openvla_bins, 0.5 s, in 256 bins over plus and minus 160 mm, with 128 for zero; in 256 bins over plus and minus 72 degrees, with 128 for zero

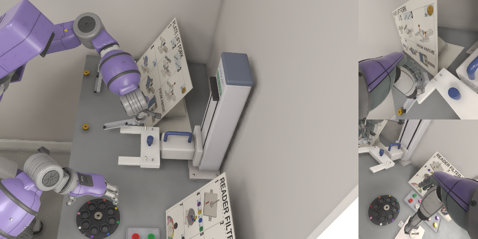R -243 217 1067, -14 64 76, 94 -15 29, 96, tips 15 -12 123, 21 106 124, 4 106 125, -13 107 122. L -145 -4 1398, -20 63 75, -17 74 -66, 20, tips 15 -29 124, 23 -66 125, 6 -64 125, -10 -44 55. Base. Camera 2026, 14 -64 -76

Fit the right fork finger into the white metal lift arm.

128 128 128 128 128 128 255 128 128 128 128 128 128 128 128 128 128 128 128 150 139 154 130 116 115 14 128 128 128 128 128 128 128 128 128 128 128 128 128 128 128
